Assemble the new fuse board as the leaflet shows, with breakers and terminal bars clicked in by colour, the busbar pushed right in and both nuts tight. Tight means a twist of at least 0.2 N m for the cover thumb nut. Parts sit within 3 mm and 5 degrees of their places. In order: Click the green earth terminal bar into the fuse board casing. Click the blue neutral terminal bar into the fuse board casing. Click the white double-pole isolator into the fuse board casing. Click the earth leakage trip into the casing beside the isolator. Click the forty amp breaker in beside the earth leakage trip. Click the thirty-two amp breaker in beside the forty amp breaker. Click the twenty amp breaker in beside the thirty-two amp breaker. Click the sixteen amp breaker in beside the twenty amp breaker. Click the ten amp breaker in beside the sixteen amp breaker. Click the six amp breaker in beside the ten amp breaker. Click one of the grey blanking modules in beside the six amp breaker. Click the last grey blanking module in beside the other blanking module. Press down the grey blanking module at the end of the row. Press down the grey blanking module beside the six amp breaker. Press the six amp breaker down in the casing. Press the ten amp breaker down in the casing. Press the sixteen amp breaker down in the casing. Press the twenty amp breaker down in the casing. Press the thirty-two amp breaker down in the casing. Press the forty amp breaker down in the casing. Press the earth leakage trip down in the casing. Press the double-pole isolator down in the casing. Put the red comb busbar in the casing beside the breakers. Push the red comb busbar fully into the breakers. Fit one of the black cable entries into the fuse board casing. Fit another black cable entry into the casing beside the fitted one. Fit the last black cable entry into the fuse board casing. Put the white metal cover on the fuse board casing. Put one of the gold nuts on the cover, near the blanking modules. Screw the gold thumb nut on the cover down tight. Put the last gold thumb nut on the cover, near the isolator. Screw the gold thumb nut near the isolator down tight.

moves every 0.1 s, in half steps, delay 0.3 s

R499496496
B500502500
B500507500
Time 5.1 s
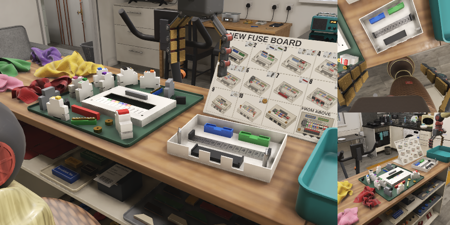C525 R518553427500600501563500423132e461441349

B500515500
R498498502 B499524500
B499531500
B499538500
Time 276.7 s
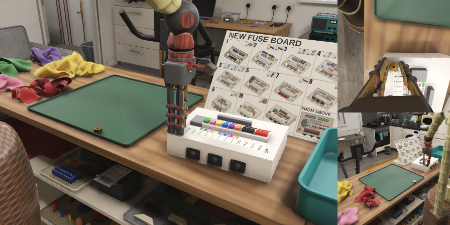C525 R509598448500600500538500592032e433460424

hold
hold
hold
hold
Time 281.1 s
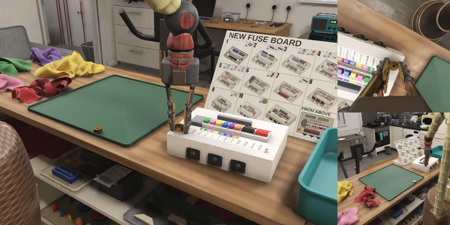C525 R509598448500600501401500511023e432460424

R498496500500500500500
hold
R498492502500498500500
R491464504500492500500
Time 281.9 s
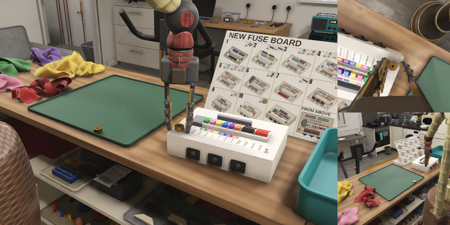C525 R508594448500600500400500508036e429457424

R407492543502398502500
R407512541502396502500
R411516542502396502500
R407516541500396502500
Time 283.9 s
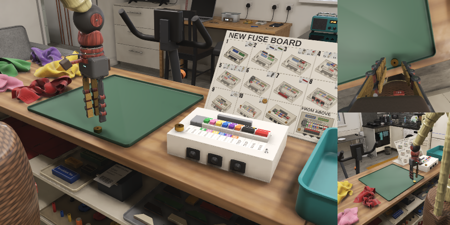C525 R448602475500600500564500423042e401450432

R501498496
hold
hold
R499522496
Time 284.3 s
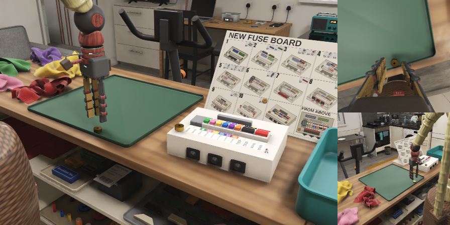C525 R448603475500600500564500423042e401450432

R499544496
R499552496
R501538496502500498470
R499520496
R499504496
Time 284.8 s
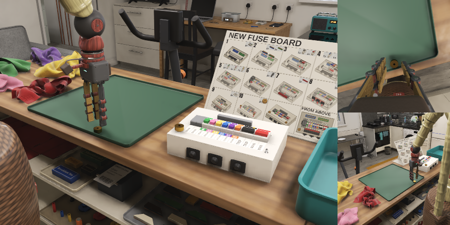C525 R448609475500600500564500423042e406454436

R499496496500500500500
hold
R500498498
hold
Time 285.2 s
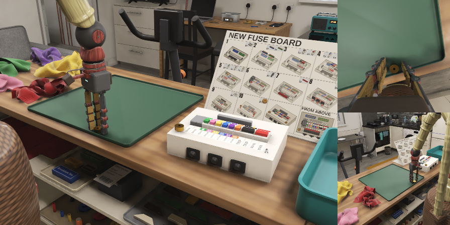C525 R448613475500600500564500423042e407455437

hold
hold
hold
hold
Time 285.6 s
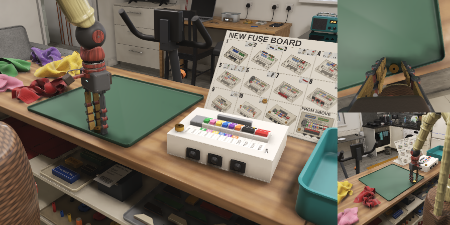C525 R448613475500600500563500423042e407455437

hold
hold
hold
R500492498
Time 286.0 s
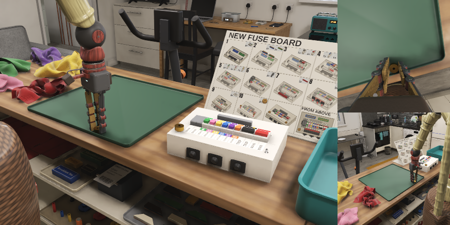C525 R448613475500600500563500423024e407455437

R505464495500498500500
R512430490500492500500
R540406478500476500500
R568406462500460500500
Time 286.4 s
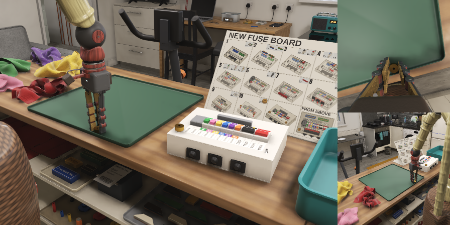C525 R448612475500600500564500423023e406454436

R601430449500444500500
R618460440500434500500
R627482436498428500500
R627488434498426498500
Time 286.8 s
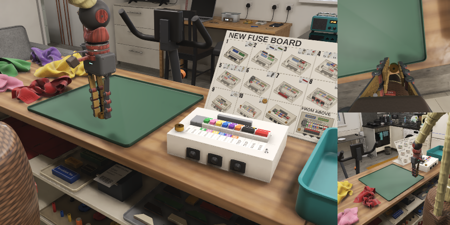C525 R457595470500600501578501437023e402448427

R625490434498424498500
R625490434498424498500
R625492434499426496500
R627492434501426496500
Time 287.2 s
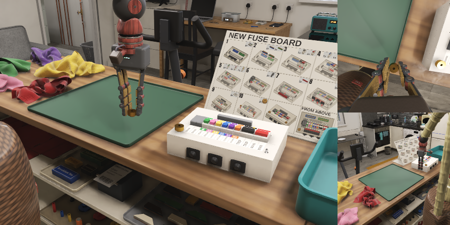C525 R483591458499600501598501482023e415451425

R627490434500426498500
R627490434498424498500
R625492434499424496500
R625492434499426496500
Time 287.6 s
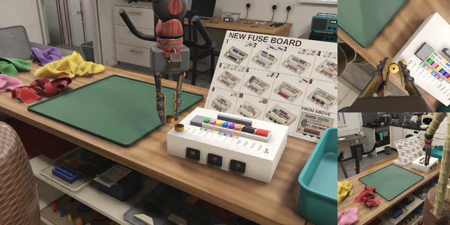C525 R508590445499600501594500533023e431458421

R625490435501426496500
R625492435500426498500
R620500439501428496500
R607510444499434496500
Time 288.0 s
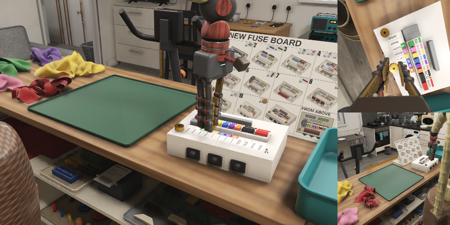C525 R537588430499600501560500580023e447467417

R567524464499456496500
R528530484498480498500
R502522498
hold
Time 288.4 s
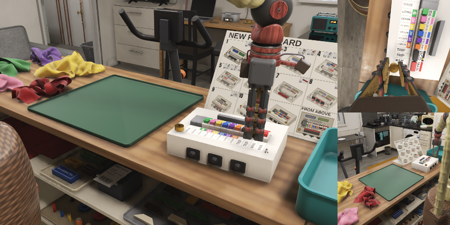C525 R558590420500600501523499597023e461481412

hold
hold
hold
hold
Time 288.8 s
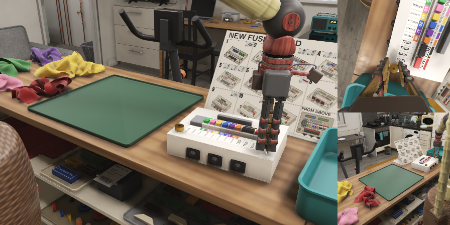C525 R559594419501600500519500598023e462482412

hold
R494494501
R493494503
hold
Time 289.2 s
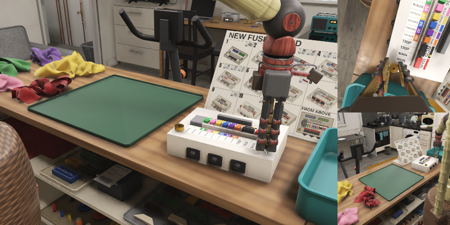C525 R560594419500600500519500598023e462483412

hold
R498496500
hold
hold
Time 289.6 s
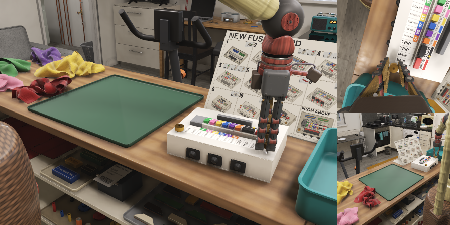C525 R559594419500600500519500598023e462482412

R496500501
R498502502
R498506502
R498506502
R496506501
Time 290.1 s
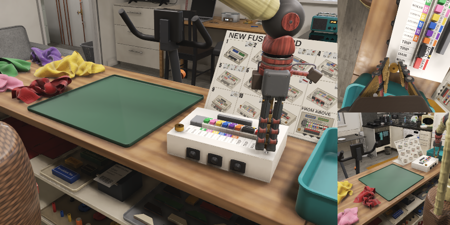C525 R559594419500600500519500598023e462483412

R496504499
R496500499
hold
hold
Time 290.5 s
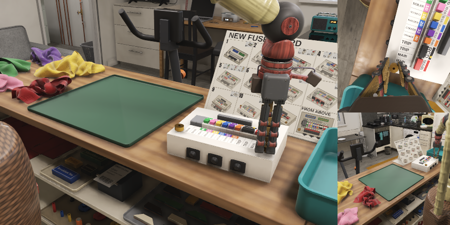C525 R559596419500600500519500598023e463483413

R498500502500548500500
R499500506500598500500
R501500506500626502500
R503500505500628502500
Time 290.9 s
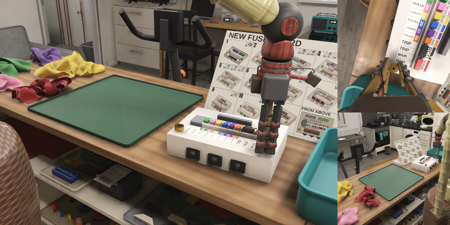C525 R559596420501600500529499596023e463484413

R503500503498628500500
R503500503498628500500
R504500501498628500500
R504500499500628500500
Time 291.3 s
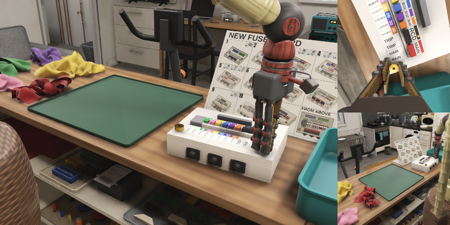C525 R560596420500600501587500549023e464485413

R503500497500628500500
R503500497498628500500
R501500494498628500500
R501500494498628500500
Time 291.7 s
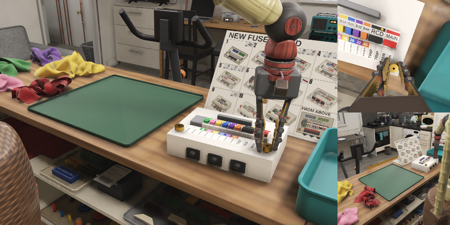C525 R561596421500600500593500463023e465486413

R499500494500628500500
R497500493498628500500
R495500493498630500500
R495500493498630500500
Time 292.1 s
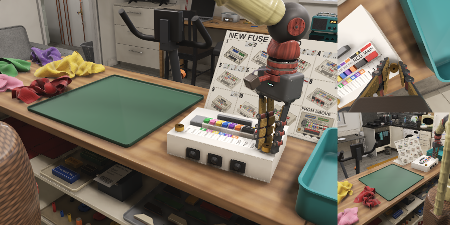C525 R562596420500600500530500405023e466487413

R493500494498628500500
R491500496498628500500
R490500498498628500500
R490500498498628500500
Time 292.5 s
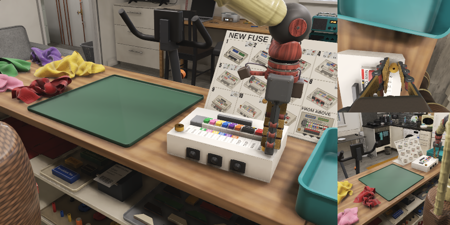C525 R562596418500600501444500417023e465486412

R490500500498628502500
R489500502498628502500
R491500502498628502500
R491500504498628500500
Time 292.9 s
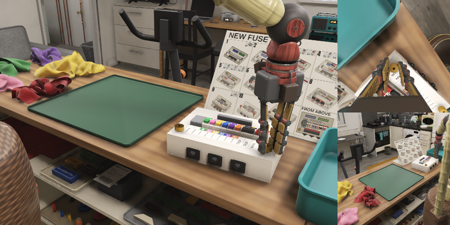C525 R561596417500600501400501491023e464485412

R492500507500628500500
R492500507500620500500
R495500505500580500500
hold
